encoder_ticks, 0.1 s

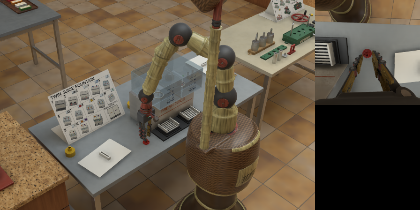R joints -36 7 48 106 -1 18 32, 362 240 60, 1 0 -100, -8 100 0, 32. Torso joints 192. Base. Camera -985 1368 1616, 59 -53 -61, -66 -75 1
1640,2127,2597,3260,2042,2248,2409,32,192,0,0,2048

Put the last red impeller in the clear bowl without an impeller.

1646,2151,2608,3245,2060,2229,2385,32,192,0,0,2048
